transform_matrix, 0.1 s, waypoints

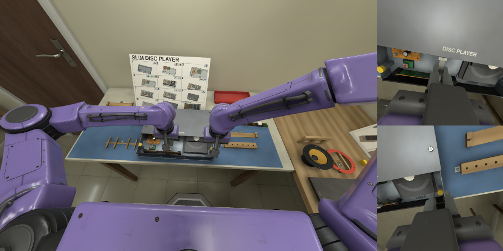R 368 -95 75, 1 -1 -100, -3 -100 1, 24. L 392 103 50, 0 0 -100, -3 -100 0, 11. Base. Head 2 55. Camera 122 3 589, 57 2 -82, 4 -100 0
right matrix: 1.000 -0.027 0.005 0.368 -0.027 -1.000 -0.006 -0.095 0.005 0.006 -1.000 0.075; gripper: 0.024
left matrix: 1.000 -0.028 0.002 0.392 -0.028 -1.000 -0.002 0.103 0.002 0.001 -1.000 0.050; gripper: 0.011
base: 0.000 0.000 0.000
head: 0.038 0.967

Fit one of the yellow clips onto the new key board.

right matrix: 1.000 -0.021 0.006 0.368 -0.021 -1.000 -0.006 -0.095 0.006 0.005 -1.000 0.055
left matrix: 1.000 -0.028 -0.001 0.393 -0.028 -1.000 -0.014 0.103 0.000 0.014 -1.000 0.040; gripper: 0.000
head: 0.034 0.966
